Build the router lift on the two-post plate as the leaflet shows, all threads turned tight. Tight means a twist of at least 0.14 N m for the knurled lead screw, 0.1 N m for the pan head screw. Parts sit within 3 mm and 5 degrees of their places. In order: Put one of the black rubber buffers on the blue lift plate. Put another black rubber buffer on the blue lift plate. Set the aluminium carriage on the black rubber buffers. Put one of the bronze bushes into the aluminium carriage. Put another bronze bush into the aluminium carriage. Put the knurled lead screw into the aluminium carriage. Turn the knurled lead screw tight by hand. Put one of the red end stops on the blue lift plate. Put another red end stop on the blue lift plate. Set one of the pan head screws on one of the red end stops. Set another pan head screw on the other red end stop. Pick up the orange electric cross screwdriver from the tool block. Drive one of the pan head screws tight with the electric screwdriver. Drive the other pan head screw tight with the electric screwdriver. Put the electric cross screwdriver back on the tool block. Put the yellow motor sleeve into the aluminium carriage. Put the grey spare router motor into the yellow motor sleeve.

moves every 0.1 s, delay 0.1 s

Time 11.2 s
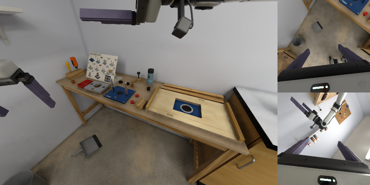C536 R469486310400495494507422437128e602495279 L404565306494598520595500530128e374515228 E487536

R522529572428526509500
R528544567432526509500
R533555560436526508500
R537562550442527506500
R540563540448527504500
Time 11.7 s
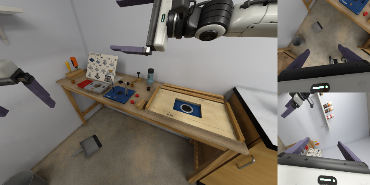C536 R486511348414512550525424560128e611505280 L404565306494598520595500530128e374515228 E487536

R544560532454527502500
R546555525461527500500e504507501
R547549518466527498500e503508502
R548544512470526497500e502507502
R548539505473525496500e502505502
